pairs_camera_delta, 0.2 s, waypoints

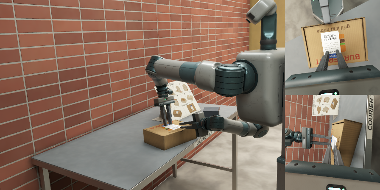R 234 177 1654, -57 13 81, 21 98 -1, 10. L 158 175 1756, 17 98 6, -80 17 -58, 30. Base. Camera 624, -6 -98 -20

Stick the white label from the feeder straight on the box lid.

R: position x=+32 y=+50 z=-29 rotation rx=-10.8 ry=+2.6 rz=-7.6 | L: position x=+1 y=+6 z=+1 rotation rx=+0.0 ry=+0.1 rz=-0.1 grip=-1 | base forward=+0 left=+0 turn_left=+0.0
